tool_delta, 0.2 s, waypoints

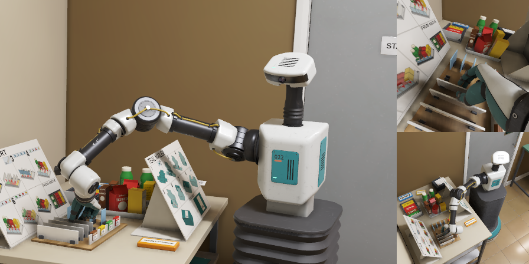R -382 566 1724, -40 91 13, 29 -1 96, 15, tips 15 32 124, 24 62 126, 6 62 125, -10 41 66, -21 39 59. Base. Camera 1470, 1 14 99, 100 -5 0

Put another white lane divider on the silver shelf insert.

R500500500500500500497t500503500i500497500m500497500r500500499l500500500 B500500500
